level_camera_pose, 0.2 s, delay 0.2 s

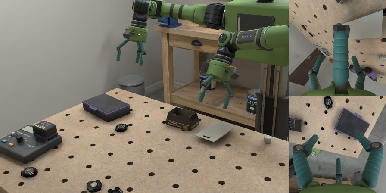R -84 465 1426, -25 94 -24, -95 -28 -12, 102. L 185 541 1158, -39 82 -42, 56 57 60, 102. Camera 676, -3 40 92, 100 7 0
R479616607475594476405472488102 L546635540461582458556557560102

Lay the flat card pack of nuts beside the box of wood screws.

done
